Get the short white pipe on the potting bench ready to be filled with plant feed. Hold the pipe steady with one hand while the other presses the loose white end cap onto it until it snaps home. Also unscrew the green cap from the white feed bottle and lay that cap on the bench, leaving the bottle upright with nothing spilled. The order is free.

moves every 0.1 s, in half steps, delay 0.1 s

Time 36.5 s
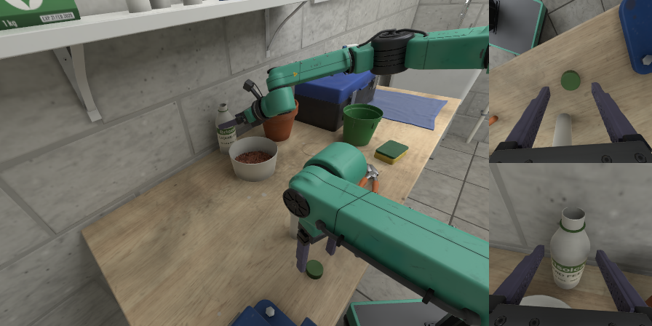C537 R482590427430547553561501579080e592539400 L530612308499600500410499456064e573547250

R538450472 L501436498500500498504
R531458476 L501448498
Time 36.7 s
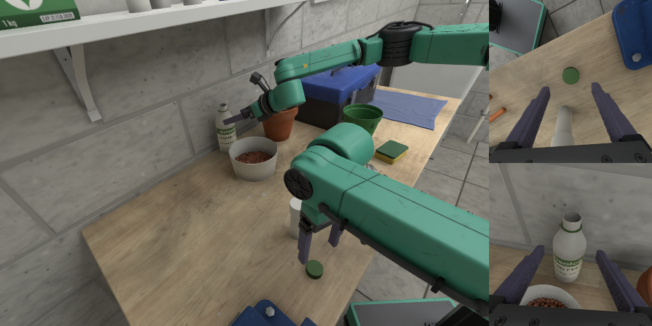C537 R487585424429547553561501579080e597536404 L530604308499600500410499456068e572544249

R520472483 L501466498
R510486491 L502484500
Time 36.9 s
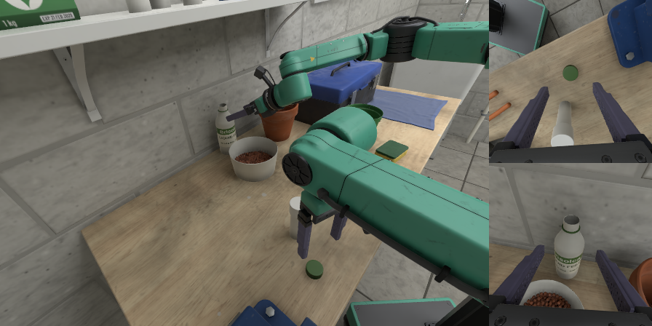C537 R489581421430547553561501579080e600534406 L530599308500600500410500456068e571541249

hold
R501496498
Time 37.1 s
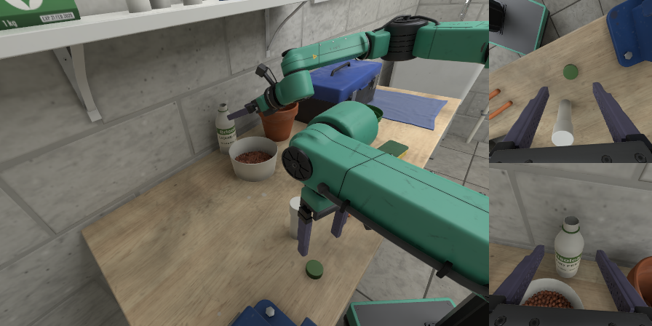C537 R490580421430547553561501579080e601533407 L530598308500600500410500456068e571540249

hold
hold
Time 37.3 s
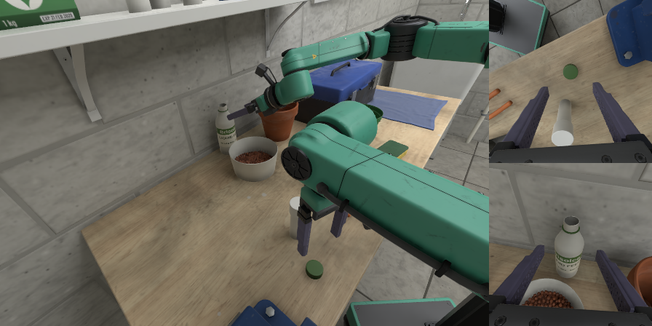C537 R490580421430547553561501579080e601533407 L530598308500600499410500456068e571540249

hold
hold
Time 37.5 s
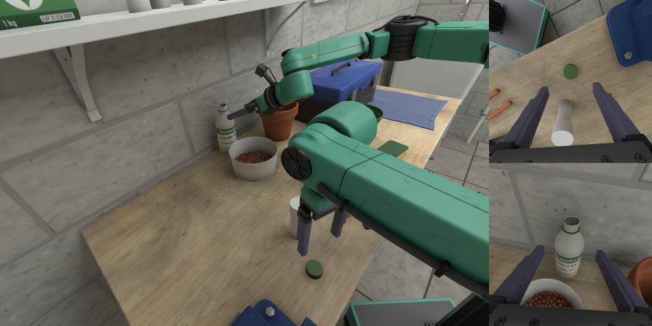C537 R490580421430547553561501579080e601533407 L530598308500600499410500456068e571540249

hold
hold
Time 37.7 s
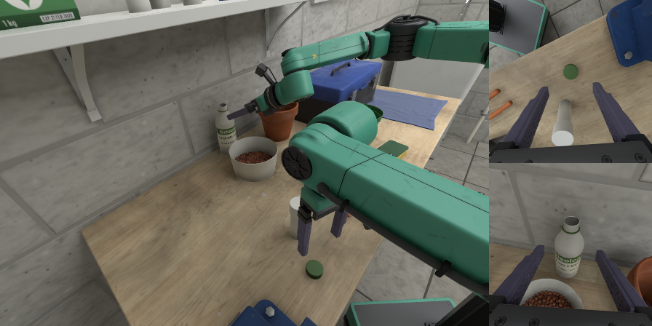C537 R490580421430547553561501579080e601533407 L530598308500600499410500456068e571540249

hold
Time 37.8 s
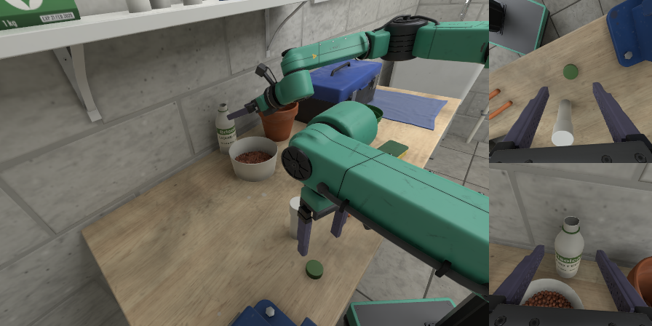C537 R490580421430547553561501579080e601533407 L530598308500600499410500456068e571540249

L503498497
done
